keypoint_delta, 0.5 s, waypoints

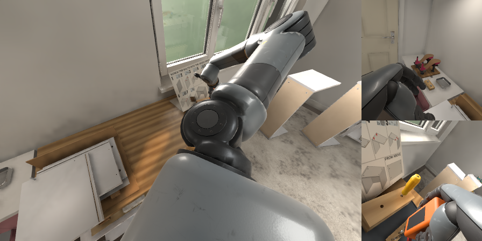R 208 521 661, 0 100 0, 75 0 66, 35, tips 6 22 122, 26 71 125, 6 76 125, -14 67 121. L -498 349 -26, -26 71 65, 93 0 37, 49, tips 17 -14 124, 27 -80 125, 6 -80 125, -16 -81 121. Base. Head -64 49. Camera 1486, 0 76 65, 100 0 0

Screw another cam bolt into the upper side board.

R500478500512499510489499490t507533490i498479494m500485495r500500500 L500500500504500501496500498t500500500i500500500m500500500r500500500 B500500500 E500500
